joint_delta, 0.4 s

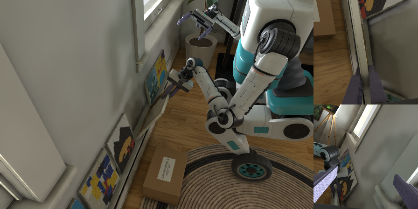R joints -8 29 19 127 -71 72 -76, 384 -151 699, 35 93 -7, 88 -30 37, 128. L joints 13 13 -46 111 -6 -93 -42, 447 94 408, 50 6 -86, 87 1 50, 13. Torso joints 16. Camera 258 943 1148, 20 -71 -67, -96 -27 0

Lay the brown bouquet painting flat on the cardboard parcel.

L532487512539514432481487
